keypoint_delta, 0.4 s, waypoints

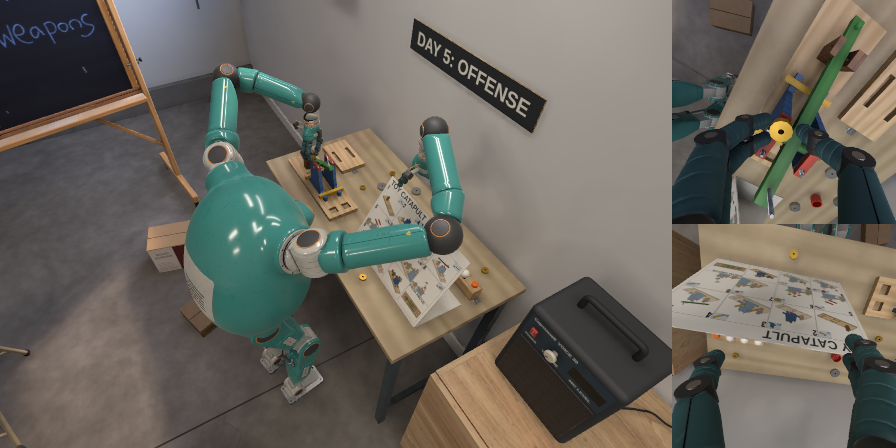R 254 865 887, 0 100 0, -64 0 77, 126, tips 0 -75 146, 12 74 147, -12 74 147. L -98 1023 1273, -1 100 -2, 55 3 84, 25, tips 0 22 145, 12 -21 146, -12 -21 146. Base. Camera 1204, 0 75 66, 100 1 0

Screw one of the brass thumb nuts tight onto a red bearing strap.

R500501500i500500500m500500500 L495500500466501499545500499t500500500i500500500m500500500 B500500500
